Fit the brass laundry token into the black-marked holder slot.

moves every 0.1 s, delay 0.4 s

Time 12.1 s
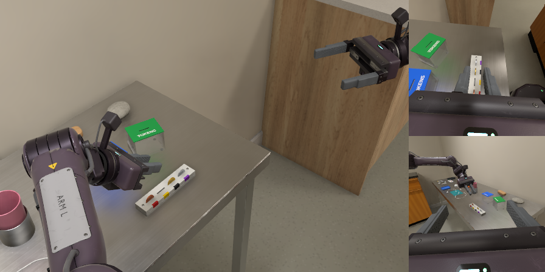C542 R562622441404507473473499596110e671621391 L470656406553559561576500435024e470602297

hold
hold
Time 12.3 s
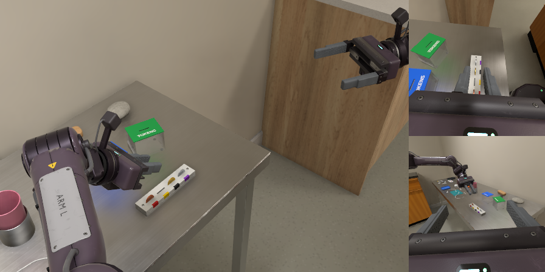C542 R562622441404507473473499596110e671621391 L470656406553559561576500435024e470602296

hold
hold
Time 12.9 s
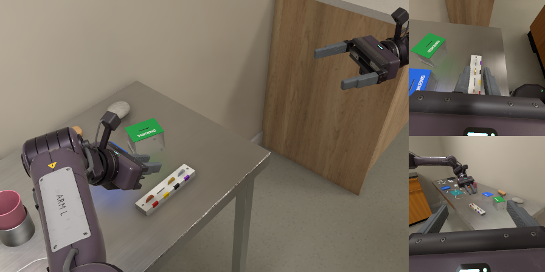C542 R562622441404507473473499596110e671621391 L470656406553559561576500435024e470602296

done
